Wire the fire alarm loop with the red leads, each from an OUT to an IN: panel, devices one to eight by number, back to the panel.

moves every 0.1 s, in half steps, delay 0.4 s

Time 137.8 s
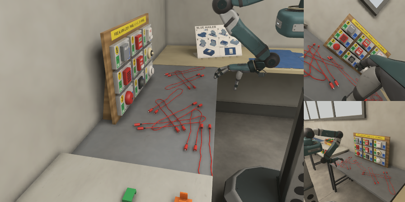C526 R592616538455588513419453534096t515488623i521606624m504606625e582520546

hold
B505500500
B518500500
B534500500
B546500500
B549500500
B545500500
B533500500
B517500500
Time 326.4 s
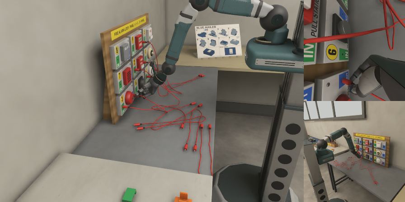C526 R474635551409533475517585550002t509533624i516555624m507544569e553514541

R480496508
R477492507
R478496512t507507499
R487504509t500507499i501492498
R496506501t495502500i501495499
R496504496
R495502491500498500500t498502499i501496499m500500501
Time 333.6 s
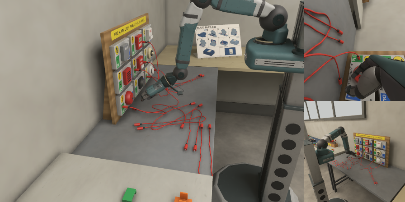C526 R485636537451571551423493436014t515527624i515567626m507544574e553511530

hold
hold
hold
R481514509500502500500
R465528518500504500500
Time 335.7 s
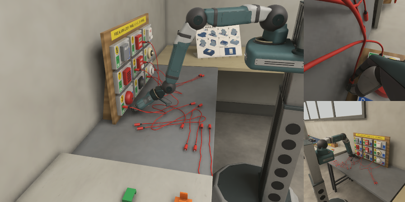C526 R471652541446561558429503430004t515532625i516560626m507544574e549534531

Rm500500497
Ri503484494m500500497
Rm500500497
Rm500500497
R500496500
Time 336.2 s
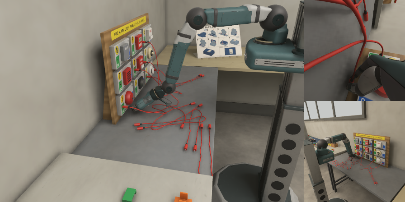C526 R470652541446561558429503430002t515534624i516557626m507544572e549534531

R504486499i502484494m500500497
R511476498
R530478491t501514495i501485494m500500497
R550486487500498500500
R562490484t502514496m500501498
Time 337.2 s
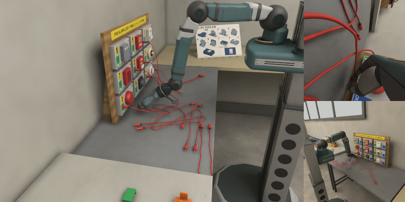C526 R479647539445561557430503429002t515534624i516557626m507544564e550526530

R566494483500496500500
R566492483500496500500
R569490483503494500500t501514495i503485494
R572488483504492499500
R573482485510490496500
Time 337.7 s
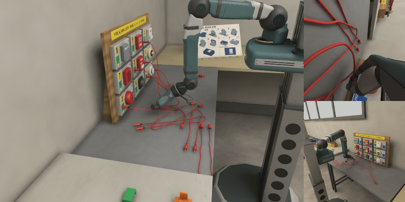C526 R499645533443561555432503427002t515534624i516557626m507545563e551521527

R577474486514486495500
R584468485520482492500
R587462488524478491500
R585458490527476491500
R577460492527474491500
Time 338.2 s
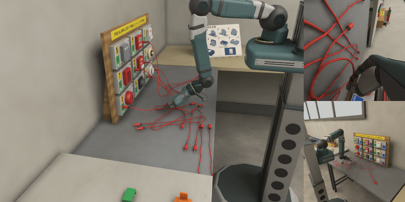C526 R518642528440560553437506422002t515534624i517557625m507545563e551518523

R557466500530476491500
R531474507530478491500
R498484518529480490500
R469494526530484489500
R443502533530486489500
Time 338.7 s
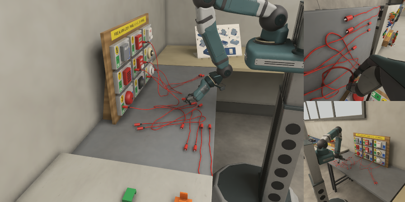C526 R541631524433553552456529415002t515534624i517557625m507545563e554509518

R425508539527488488500
R416510539523490490500
R418510535519492491500
R422510531513494493500
R425510528509498495500
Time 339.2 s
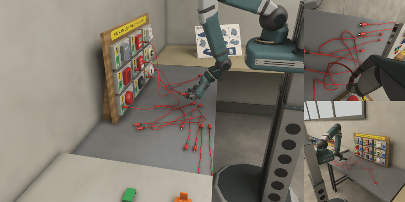C526 R538627529428544553476556421002t515534624i517557625m507545563e558500522

R430510524
R434510520501502499500
R435508518500504500500
R433508518500504500500
R434510517500504500500
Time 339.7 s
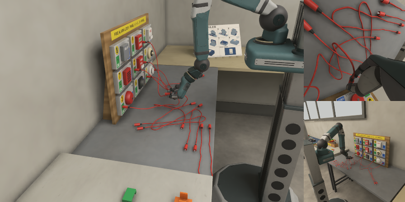C526 R516630539427541555486569429002t515534624i517557625m507545563e558498529

R434510517
R434510517500502500500
R434508517500504500500
R434508517t503515496
R438508516500502500500
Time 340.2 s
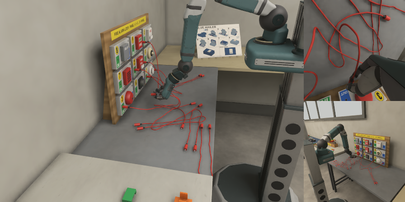C526 R497633544429541557484570430002t515534624i517557625m507545563e556503532

R463504510
R489502502
hold
hold
hold
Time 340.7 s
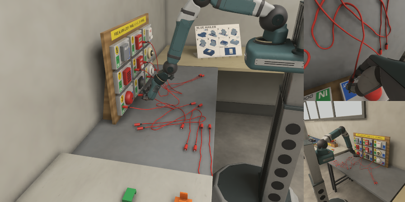C526 R479635549430541559483570431002t516533625i517557625m507545563e553510534

R496500501506494503500
R493502501510490508500
R491504502511488509500
R490504501512488508500
hold
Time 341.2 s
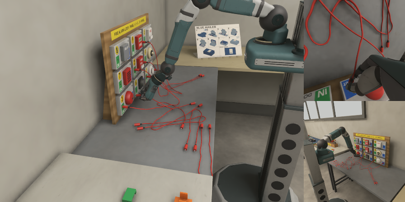C526 R478636550431541559483570431002t516534625i517557625m507545563e553511534

hold
hold
hold
hold
R500500500503498500500
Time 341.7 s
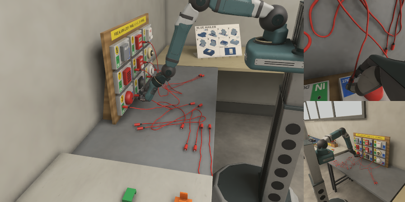C526 R475636550423531556484575436002t516534625i517557625m507545563e552514534

R499500501504496499500
R494500503
R490500504
R491500502
R494500503501498499500
R494500503504496499500
R494500503504496502500t500515495i501486495
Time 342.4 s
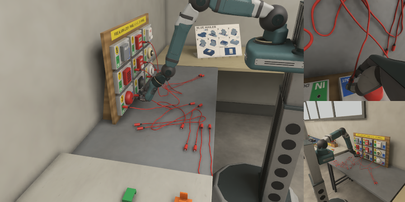C526 R475636550422531555486576437002t516534625i517557625m507545563e552515534

R494502503505496509500
R494502503502500511500
R493498501493508507500
R490494498484514501500
R490492498488510492500
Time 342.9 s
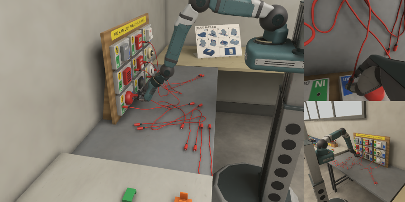C526 R474636550421530554487578439002t517533625i516556625m507545563e552515535

R490492501495504486500
R491496502505494487500
R493500504513486494500
R494502505513486502500
R494502505509492510500t498514495i503485494
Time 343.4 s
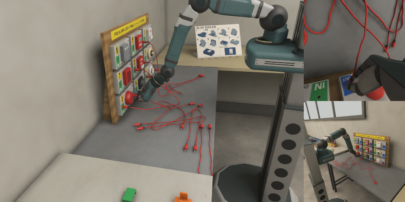C526 R473636550424532557482574435002t517534624i516557626m507545563e552515534

R493502504502500514500
R493500501495506515500
R492496500487512507500
R490494498485514495500
R492494500495504488500
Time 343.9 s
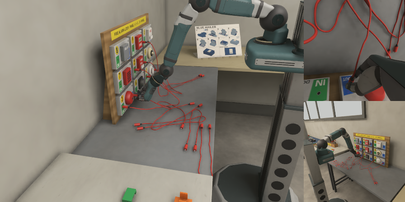C526 R473636551421530553489579440002t517534624i516557626m507545563e552515535

R493496501508492488500
R493498504509490498500
R493500504504496507500
R493502501501498507500
R493500501
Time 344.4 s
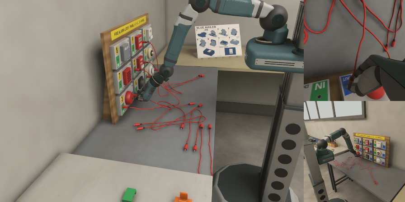C526 R473636551425533557484574435002t516534624i517557625m507545563e552515534

hold
hold
R496498501t499507498i500492498
R497498500t501500500i500499500
Rt500498500i500502500
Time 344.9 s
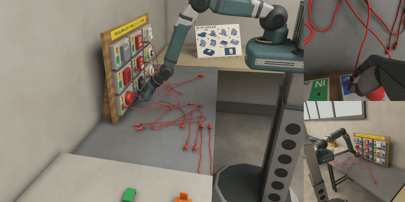C526 R473636551422530555486577438002t516534624i517557625m507545563e552516535

R497498500500500500500t500496500i500504500
R504498502494506497500t499494500i499507499m500500502
R511498503489512494500i499507499m500497504
R515498502486514491500t499498500i499504500m500499505
R517498498485516489500m500498505
R511496498486514491500t500501500m499500507
R506498497492508494500t500501500i500499500
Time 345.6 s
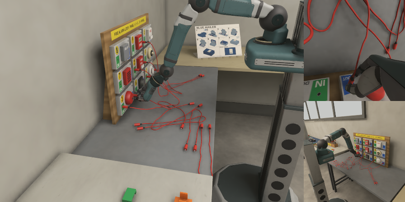C526 R473636551422531555486577437007t516531624i516560626m507545563e552515535

Rm500501504
hold
Rm500501502
hold
hold
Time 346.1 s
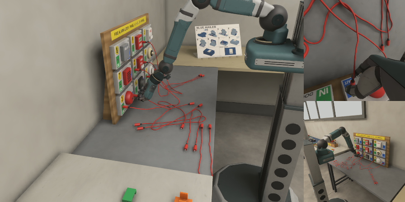C526 R477636551433544560483569430011t515528624i515566626m506543572e553511535

R499502496
R498504491t500505500i500494500
R499502493
Rt500505500i501494500
Ri500498500
R500500500500500500500t500504499i501494499m500500499
Rt500502500i500499500
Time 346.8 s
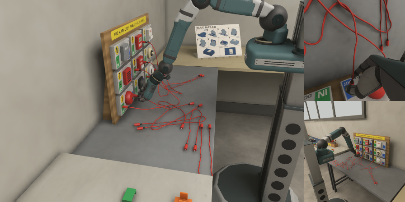C526 R477636550433544560483569430010t515529624i515564626m506544575e553512534

Rt500504499i501495499
R500498503t500508497i501491496m500500497
R497496506t500507498i501492497
R491494505t500505498i501494498m500500497
R487494507t500505499m500500497
R483494508t500506498i501494498m500500497
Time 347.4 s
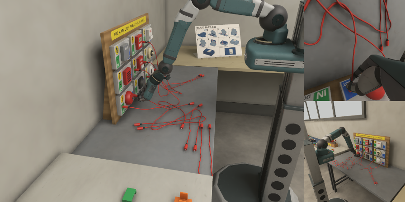C526 R476636549433544559483569430000t516535624i516557626m506544574e553512534

R478496509501500501500t500508498i501492498m500500497
R476496509t500510497i501491497m500500497
R473494509t499512496i501490496m500500497
Rt499511497i501492497m500500497
Rt499505498i500497499
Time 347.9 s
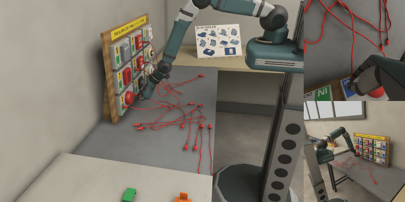C526 R476635550433545560484569430000t517536624i517554624m506544569e553512534

Rt499505499m500500501
Rm500500502
hold
Rm500500502
hold
